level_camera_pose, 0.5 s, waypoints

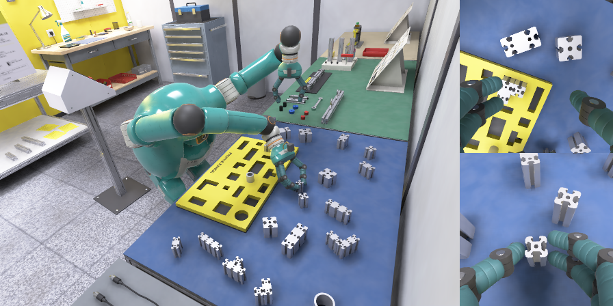R 169 621 725, 40 68 -62, -84 0 -54, 22, tips 0 -20 145, 12 19 146, -12 19 147. L 193 445 1046, -1 100 0, 98 1 -22, 67, tips 0 43 145, 12 -41 147, -12 -41 147. Base. Camera 655, -6 55 84, 99 11 0
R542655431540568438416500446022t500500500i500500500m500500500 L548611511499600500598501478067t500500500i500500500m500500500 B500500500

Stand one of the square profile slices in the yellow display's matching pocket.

R542655431540568438416500446003t500503500i500496500m500498500 Lt500501500m500499500
